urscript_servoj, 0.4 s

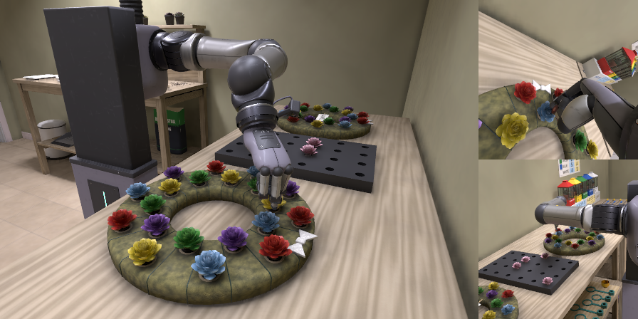R joints 111 93 -108 78 112 -56 -38, -322 -585 942, 0 0 -100, -76 -65 0, 0, tips 18 37 68, 14 42 105, 5 36 63, -8 33 55. Torso joints 768. Base. Camera -699 -695 1177, 84 38 -39, 41 -91 1
servoj([1.9375, 1.6194, -1.8896, 1.3654, 1.9592, -0.9801, -0.6691])
rq_move(255)
set_thumb([0.018, 0.037, 0.068])
set_index([0.014, 0.042, 0.105])
set_middle([0.005, 0.036, 0.063])
set_ring([-0.008, 0.033, 0.055])
set_torso([0.768])
set_base([0.000, 0.000, 0.0000])

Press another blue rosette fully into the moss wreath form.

servoj([1.9666, 1.6544, -1.8508, 1.3527, 1.9841, -0.9225, -0.7196])
set_index([0.014, 0.040, 0.105])
set_ring([-0.009, 0.034, 0.056])
set_base([0.000, 0.000, -0.0001])
